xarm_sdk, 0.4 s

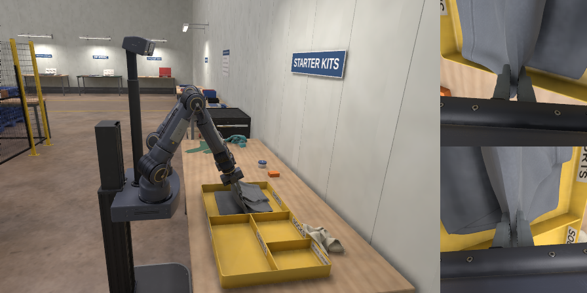R 480 -106 944, 42 0 -91, 91 0 42, 7. L 480 83 945, 41 0 -91, -91 0 -41, 8. Base. Camera 165 -1358 1594, 16 94 -30, 99 -16 2
right.set_servo_cartesian([479.8, -105.7, 944.4, 155.1, 0.2, 89.9])
right.set_gripper_position(58)
left.set_servo_cartesian([480.4, 82.9, 945.1, -155.5, -0.2, -90.2])
left.set_gripper_position(63)
base.move(0.0, 0.0, 0.0)

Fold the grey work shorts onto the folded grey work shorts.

right.set_servo_cartesian([450.9, -106.9, 921.5, 153.3, 0.3, 89.9])
right.set_gripper_position(37)
left.set_servo_cartesian([452.2, 82.5, 922.5, -153.1, 0.0, -90.4])
left.set_gripper_position(45)
base.move(0.0, -0.1, 0.0)
